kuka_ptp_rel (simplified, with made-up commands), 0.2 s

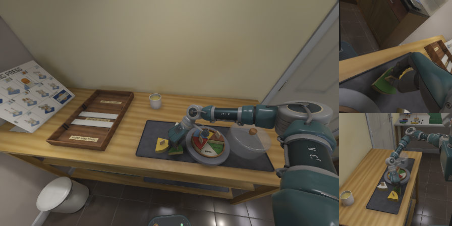R joints 87 44 -111 99 -58 52 103, 444 -67 1032, 1 0 -100, -39 92 -1, 1, tips 15 38 124, 25 53 126, 7 55 125, -10 41 59, -21 40 53. Torso joints 875. Base. Camera 135 -9 1599, 70 -5 -71, -7 -100 0

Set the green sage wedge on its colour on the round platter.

PTP_REL {A1 1.97, A2 0.77, A3 0.60, A4 1.40, A5 0.51, A6 1.39, A7 1.39}
GRIP(0.0)
SET_ring({ring_x 0.1, ring_y 0.2, ring_z -1.3})
SET_little({little_x -0.3, little_y 0.7, little_z -1.2})
